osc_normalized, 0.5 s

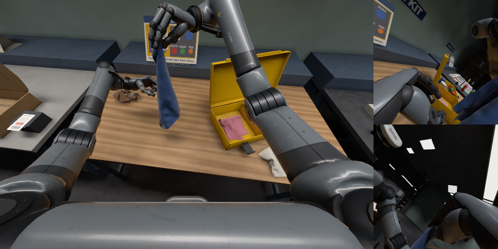R 512 83 499, -51 64 -58, -36 45 82, 0, tips 16 40 124, 24 52 125, 6 50 126, -14 43 56. L 600 152 254, -62 -75 -24, -76 64 -2, 24, tips 17 -26 123, 25 -66 125, 6 -67 125, -13 -40 67. Base. Head 0 55. Camera 122 0 660, 57 0 -82, 0 -100 0

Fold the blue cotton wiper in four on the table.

[0.000, 0.000, 0.000, 0.000, 0.000, 0.000, 1.00, 0.000, 0.000, 0.000, 0.000, 0.000, 0.000, 0.000, 0.000, 0.000, 0.000, 0.000, 0.000, -0.055, -0.195, 0.035, 0.107, -0.085, -0.296, 0.53, 0.000, -0.008, 0.006, 0.000, -0.009, 0.000, 0.000, 0.002, 0.006, 0.000, 0.000, 0.000, 0.000, 0.000, 0.000, 0.000, 0.000]
